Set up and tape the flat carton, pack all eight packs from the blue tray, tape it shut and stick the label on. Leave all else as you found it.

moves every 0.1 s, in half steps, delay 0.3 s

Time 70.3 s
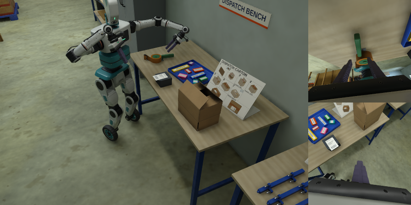C540 R437722633539591485463500407000e349696617 L517782794431571484522499402060e496722834

L481566493500506500500e503508495
L481568493
L483554495
L483548497
L486544498
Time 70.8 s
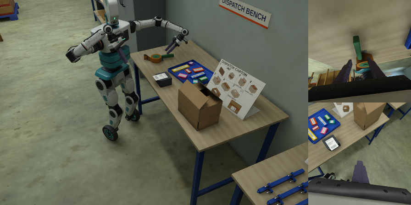C540 R437722633539591485463500407000e349696617 L515789793430571487519500402060e496723833

L492526499
L498508498
hold
L500500500500500500460
L500500500500500500460
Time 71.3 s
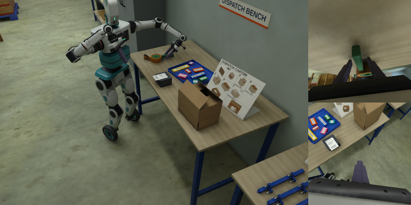C540 R437722633539591485463500407000e349696617 L511801792430571487518500402060e496726833

L500500500500500500460
hold
L500500502500500500461
hold
hold
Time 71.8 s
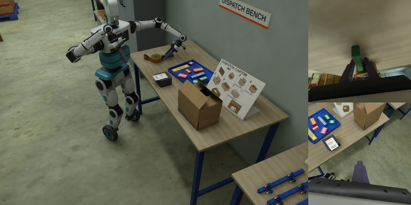C540 R437722633539591485463500407000e349696617 L511801792430571487518500402029e496726833

hold
hold
hold
L500478500
L500458500
L500446498
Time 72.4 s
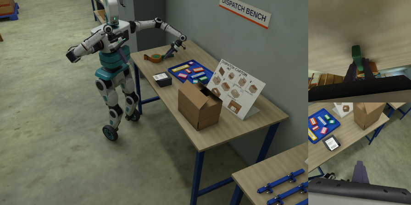C540 R437722633539591485463500407000e349696617 L511801792430571487518500402022e496726833

L500446498
L500446498
L498452500
L498470500
L500488500
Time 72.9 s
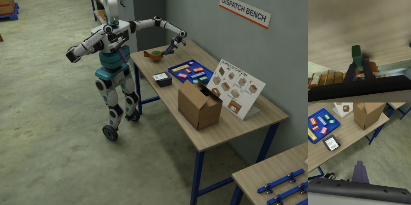C540 R437722633539591485463500407000e349696617 L511790792431572487518500402022e494723835

hold
hold
hold
L498498498499500504500
L508474485491502495500
